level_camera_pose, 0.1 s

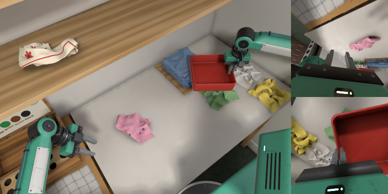R 384 788 700, -1 100 1, -100 -1 3, 5. L -262 757 299, 59 81 0, 0 0 100, 38. Base. Camera 938, -5 81 58, 100 7 0
R596697425499600501400499503005 L435689325559581500500500600038 B500500500

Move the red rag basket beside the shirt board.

R589697420499600500400499491000
